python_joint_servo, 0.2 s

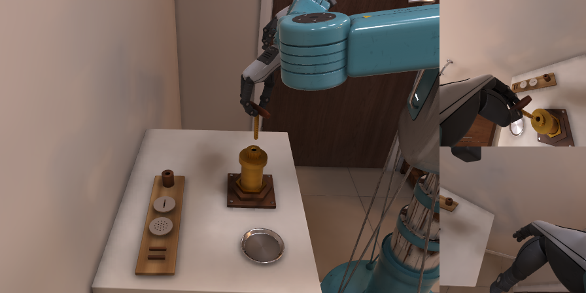R joints 76 27 -75 115 41 -97 79, 468 -67 290, 0 0 -100, 100 0 0, 96, tips 15 -13 123, 21 106 124, 4 106 125. L joints 85 33 -92 113 57 -115 136, 445 202 249, -1 1 -100, -48 -88 0, 9, tips 15 -33 124, 23 -57 126, 7 -58 125. Torso joints 407. Base. Camera 208 888 657, 35 -74 -58, -90 -44 1
right.servo_j([1.326, 0.467, -1.310, 2.013, 0.722, -1.698, 1.371])
right.gripper.move(0.096)
right.move_thumb(0.015, -0.013, 0.123)
right.move_index(0.021, 0.106, 0.124)
right.move_middle(0.004, 0.106, 0.125)
left.servo_j([1.486, 0.585, -1.613, 1.966, 0.989, -2.009, 2.375])
left.gripper.move(0.009)
left.move_thumb(0.015, -0.033, 0.124)
left.move_index(0.023, -0.057, 0.126)
left.move_middle(0.007, -0.058, 0.125)
torso.move(0.407)
base.move(0.000, 0.000, 0.000)

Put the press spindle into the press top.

right.servo_j([1.325, 0.468, -1.311, 2.013, 0.721, -1.697, 1.371])
right.move_thumb(0.015, -0.012, 0.123)
left.servo_j([1.506, 0.582, -1.653, 1.954, 0.998, -1.975, 2.385])
left.gripper.move(0.000)
left.move_thumb(0.018, -0.058, 0.114)
left.move_index(0.021, -0.043, 0.121)
left.move_middle(0.006, -0.047, 0.120)
